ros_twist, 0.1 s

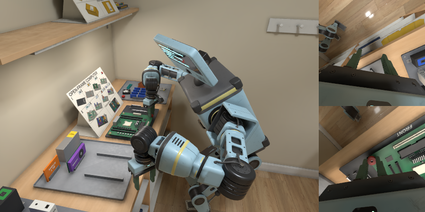R 375 -185 46, 0 0 -100, 63 78 0, 23. L 459 411 112, 0 0 -100, 89 46 1, 58. Base. Camera 492 1002 786, -12 -86 -50, -99 13 2

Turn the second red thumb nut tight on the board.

right_twist: {linear: {x: 0.000, y: 0.000, z: 0.000}, angular: {x: 0.00, y: 0.00, z: 0.00}}
right_gripper: {position: 0.000}
left_twist: {linear: {x: 0.000, y: 0.000, z: 0.000}, angular: {x: 0.00, y: 0.00, z: 0.00}}
left_gripper: {position: 0.058}
cmd_vel: {linear: {x: 0.000, y: 0.000}, angular: {z: 0.00}}
